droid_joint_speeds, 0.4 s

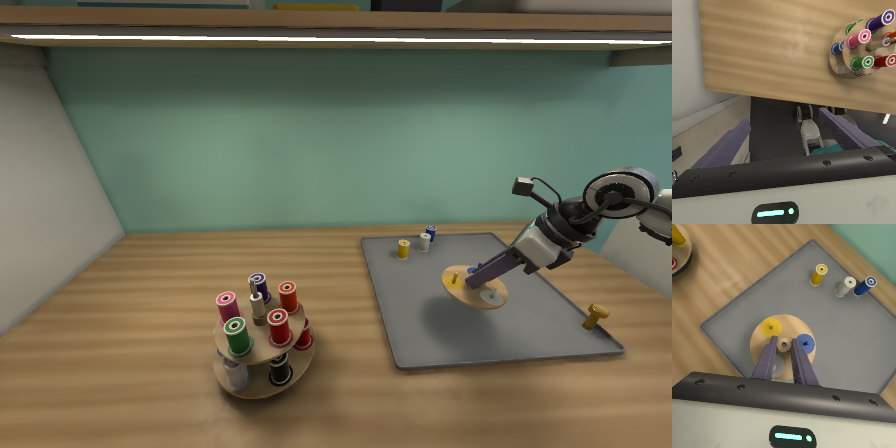R joints 93 98 -85 113 -84 69 -8, 432 -442 113, 43 18 -88, 40 -92 1, 25. L joints 145 53 -112 104 -53 105 -131, 370 269 297, 0 0 -100, 0 -100 0, 128. Torso joints 278. Base. Head -20 30. Camera 155 -31 472, 81 -29 -50, -34 -94 0

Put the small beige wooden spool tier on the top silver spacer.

[0.04, -0.45, 0.25, 0.33, -0.14, 0.23, 0.78, 0.88, 0.00, 0.00, 0.00, 0.00, 0.00, 0.00, 0.00, 0.00, 0.000, 0.000, 0.000, 0.000, 0.00, 0.00]
